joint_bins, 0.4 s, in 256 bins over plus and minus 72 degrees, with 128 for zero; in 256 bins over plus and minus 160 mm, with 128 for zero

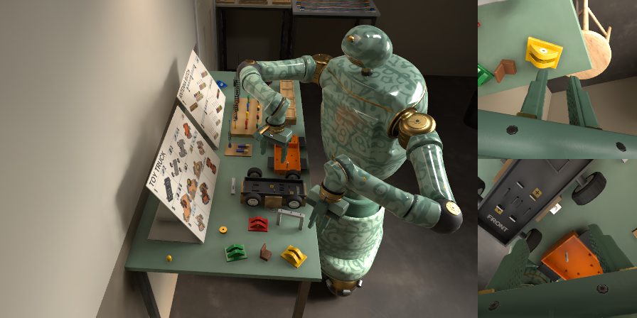R joints 109 17 -86 101 -122 116 18, 463 -23 161, -1 0 -100, 45 -89 -1, 71. L joints 84 60 -62 119 114 -121 -64, 509 294 132, 26 5 -96, -36 93 -5, 24. Torso joints 231. Base. Camera 1043 785 1017, -36 -66 -66, -88 48 0

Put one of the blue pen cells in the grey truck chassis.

128 128 128 128 128 128 128 164 128 128 128 128 128 128 128 56 128 98 101 103
